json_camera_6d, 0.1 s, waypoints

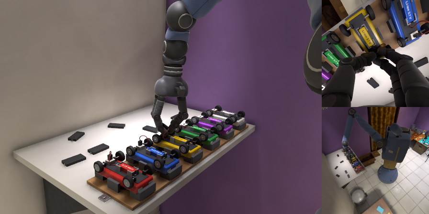R 24 70 915, -8 97 24, -95 0 -31, 0, tips 0 -9 175, 15 15 179, -15 3 175. Base. Camera 1231, 3 -95 -31
{"arm": {"position": [0.024, 0.070, 0.915], "rotation": [0.301, 0.250, -0.920, -0.951, 0.002, -0.310], "gripper": 0.000, "thumb": [0.000, -0.009, 0.175], "index": [0.015, 0.015, 0.179], "middle": [-0.015, 0.003, 0.175]}, "base": [0.000, 0.000, 0.000]}

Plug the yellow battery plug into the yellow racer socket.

{"arm": {"position": [0.018, 0.069, 0.919], "rotation": [0.301, 0.250, -0.920, -0.951, 0.002, -0.311], "gripper": 0.000, "thumb": [0.000, 0.006, 0.168], "index": [0.015, -0.003, 0.171], "middle": [-0.015, -0.003, 0.172]}, "base": [0.000, 0.000, 0.001]}
